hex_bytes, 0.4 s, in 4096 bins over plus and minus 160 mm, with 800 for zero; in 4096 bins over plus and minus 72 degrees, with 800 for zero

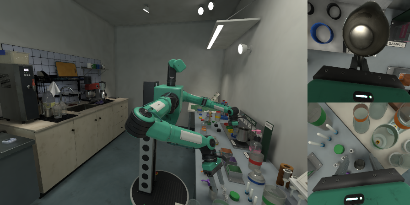R 334 517 571, 28 91 -32, -75 0 -66, 64. L 763 498 1169, 20 98 -6, -33 1 -94, 8. Base. Camera 605, 1 20 98, 100 -4 0

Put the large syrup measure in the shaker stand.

8008008008008008006B57EA805879800800800FFF800800800
